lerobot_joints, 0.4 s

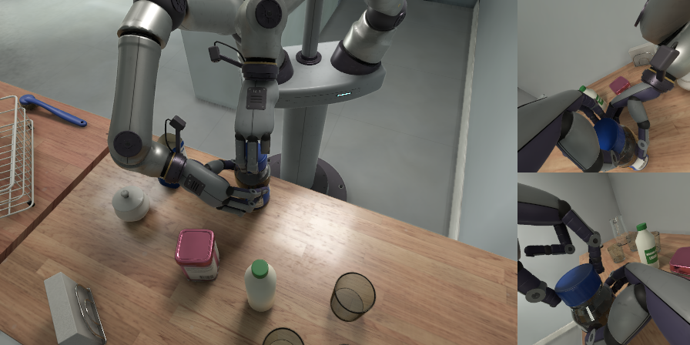R joints 26 43 72 46 73 -46, 511 -283 86, -35 77 -53, 92 38 -6, 68, tips 17 6 137, 26 92 138, 6 89 138, -15 85 134. L joints -56 61 68 -48 49 67, 504 -276 165, 0 1 -100, -97 26 0, 55, tips 17 -16 137, 26 -88 138, 5 -88 138, -11 -28 71. Camera 928 -320 654, -61 8 -79, 16 99 -2
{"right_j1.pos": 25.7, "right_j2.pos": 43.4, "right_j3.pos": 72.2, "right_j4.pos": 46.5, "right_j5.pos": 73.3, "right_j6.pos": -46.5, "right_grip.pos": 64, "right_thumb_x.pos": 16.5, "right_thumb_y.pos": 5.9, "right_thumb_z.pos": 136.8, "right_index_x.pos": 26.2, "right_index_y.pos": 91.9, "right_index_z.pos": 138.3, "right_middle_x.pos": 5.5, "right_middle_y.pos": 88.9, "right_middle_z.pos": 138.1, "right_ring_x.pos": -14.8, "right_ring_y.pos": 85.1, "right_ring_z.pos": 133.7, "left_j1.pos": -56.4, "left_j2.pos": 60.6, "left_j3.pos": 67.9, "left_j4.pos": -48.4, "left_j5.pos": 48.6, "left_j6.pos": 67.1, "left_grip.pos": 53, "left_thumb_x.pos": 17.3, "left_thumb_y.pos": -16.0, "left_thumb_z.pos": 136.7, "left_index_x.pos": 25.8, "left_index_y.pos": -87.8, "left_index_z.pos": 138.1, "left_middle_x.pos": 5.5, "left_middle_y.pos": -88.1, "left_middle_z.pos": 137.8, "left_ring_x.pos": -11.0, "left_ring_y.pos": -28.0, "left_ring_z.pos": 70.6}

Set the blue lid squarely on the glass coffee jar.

{"right_j1.pos": 25.7, "right_j2.pos": 43.5, "right_j3.pos": 72.0, "right_j4.pos": 46.4, "right_j5.pos": 73.4, "right_j6.pos": -46.3, "right_grip.pos": 50, "right_thumb_x.pos": 18.5, "right_thumb_y.pos": 49.8, "right_thumb_z.pos": 128.8, "right_index_x.pos": 24.2, "right_index_y.pos": 65.2, "right_index_z.pos": 134.2, "right_middle_x.pos": 5.5, "right_middle_y.pos": 72.5, "right_middle_z.pos": 134.0, "right_ring_x.pos": -14.1, "right_ring_y.pos": 80.4, "right_ring_z.pos": 133.0, "left_j1.pos": -50.7, "left_j2.pos": 59.2, "left_j3.pos": 61.4, "left_j4.pos": -13.5, "left_j5.pos": 39.2, "left_j6.pos": 0.1, "left_grip.pos": 38, "left_thumb_x.pos": 19.6, "left_thumb_y.pos": -57.6, "left_thumb_z.pos": 124.7, "left_index_x.pos": 23.9, "left_index_y.pos": -66.2, "left_index_z.pos": 134.1, "left_middle_x.pos": 5.5, "left_middle_y.pos": -66.3, "left_middle_z.pos": 131.4, "left_ring_x.pos": -10.9, "left_ring_y.pos": -27.7, "left_ring_z.pos": 71.0}
